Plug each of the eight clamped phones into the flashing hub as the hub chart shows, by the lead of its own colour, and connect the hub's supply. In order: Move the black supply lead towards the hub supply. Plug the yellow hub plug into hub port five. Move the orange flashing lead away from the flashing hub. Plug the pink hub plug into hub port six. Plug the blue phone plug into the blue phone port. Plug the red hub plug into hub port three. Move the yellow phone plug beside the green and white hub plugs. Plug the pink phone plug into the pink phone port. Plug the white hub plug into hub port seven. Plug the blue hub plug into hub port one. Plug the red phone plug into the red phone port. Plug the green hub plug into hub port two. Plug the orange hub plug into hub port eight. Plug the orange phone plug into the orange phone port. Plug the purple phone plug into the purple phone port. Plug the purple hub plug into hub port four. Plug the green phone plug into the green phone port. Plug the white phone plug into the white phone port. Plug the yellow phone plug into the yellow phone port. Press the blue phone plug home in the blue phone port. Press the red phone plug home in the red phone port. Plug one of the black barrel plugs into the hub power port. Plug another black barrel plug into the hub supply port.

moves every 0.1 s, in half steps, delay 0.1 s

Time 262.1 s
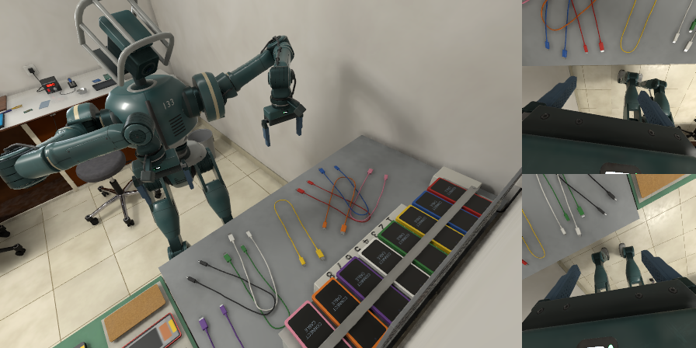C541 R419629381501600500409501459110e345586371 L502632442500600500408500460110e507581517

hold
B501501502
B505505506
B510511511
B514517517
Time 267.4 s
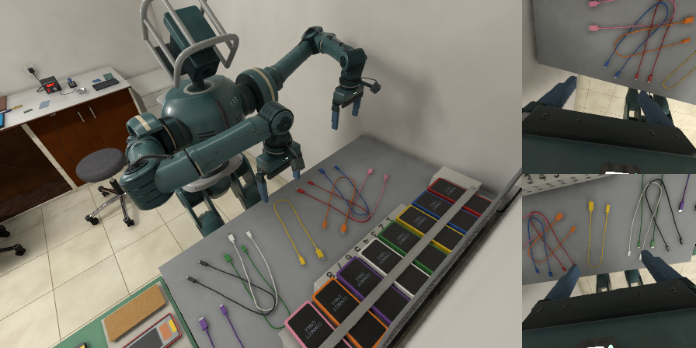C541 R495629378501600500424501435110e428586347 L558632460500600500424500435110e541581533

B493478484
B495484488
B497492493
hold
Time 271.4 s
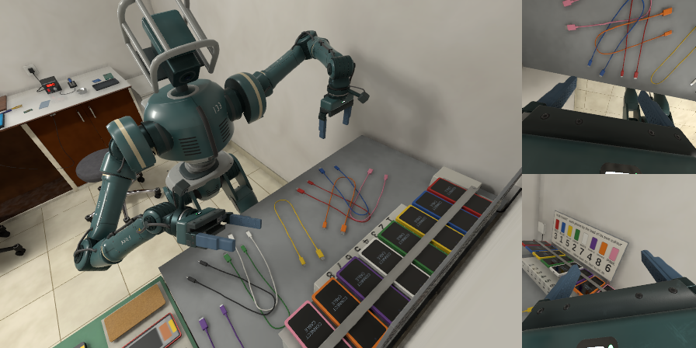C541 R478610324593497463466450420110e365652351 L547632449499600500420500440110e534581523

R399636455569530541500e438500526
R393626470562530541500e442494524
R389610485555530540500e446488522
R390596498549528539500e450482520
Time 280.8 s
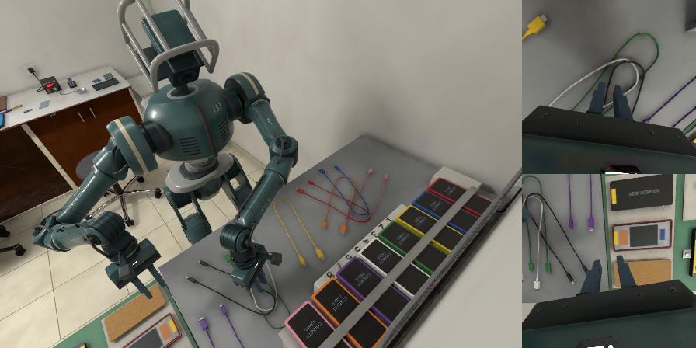C541 R411663327525594476430500428028e333642364 L476687339518598490452500412017e501622410

L498512499
L500512500
L500512500
L502512501
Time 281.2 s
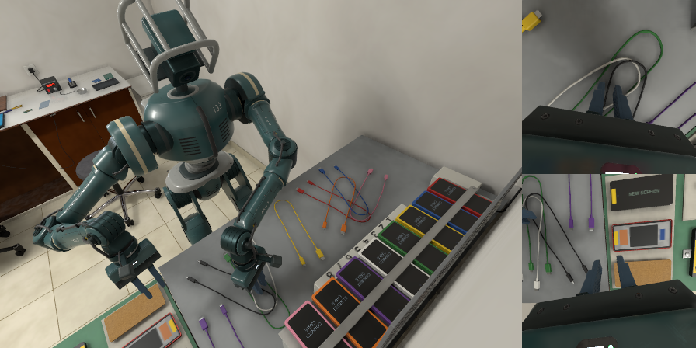C541 R411663327525594476430500428028e333642364 L476689339518598490452500412017e501624410

L500512500
L500512500
L500510500
L500500500
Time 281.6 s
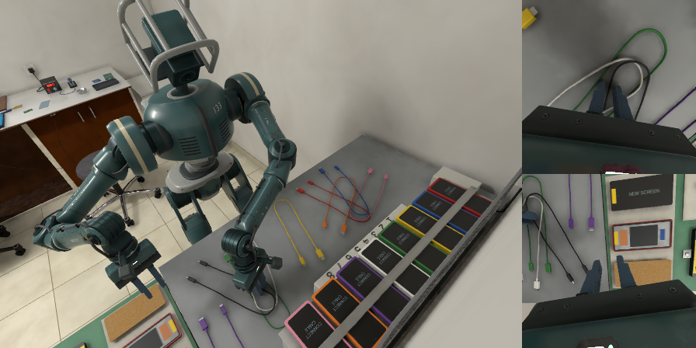C541 R411663328525594476430500428028e333642364 L476691339518598490452500412017e500625410

hold
hold
hold
hold
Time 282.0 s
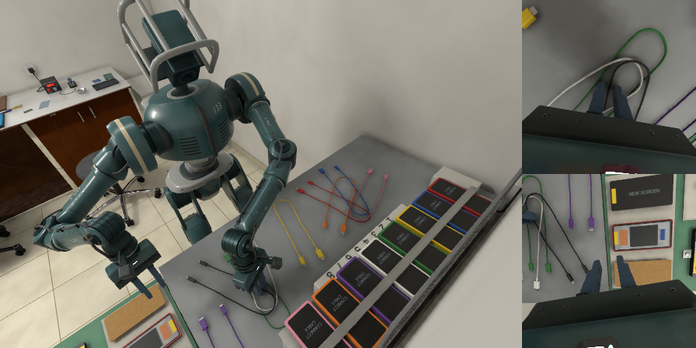C541 R411663327525594476430500428028e333642364 L476691339518598490452500412017e500625411

hold
L500500500500500500484
hold
hold
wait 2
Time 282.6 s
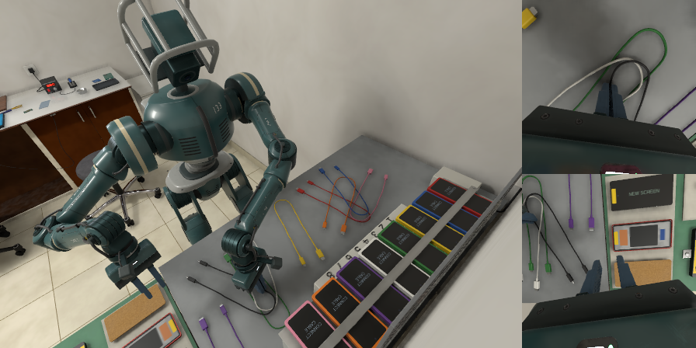C541 R411663327525594476430500428028e333642364 L476691339518598490452500412003e500625411

hold
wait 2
L500478503
L500454503
L501426506501502498500
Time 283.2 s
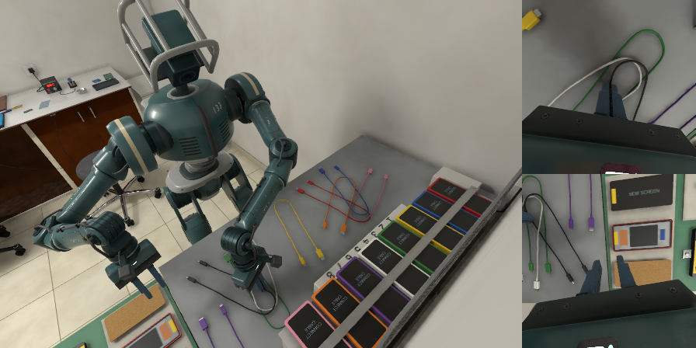C541 R411663327525594476430500428028e333642364 L476688339518598490452499412002e501624411

L500406507501504498500
L501394508498506499500e525444503
L504394508500508497500e521438505
L503394510500508497500
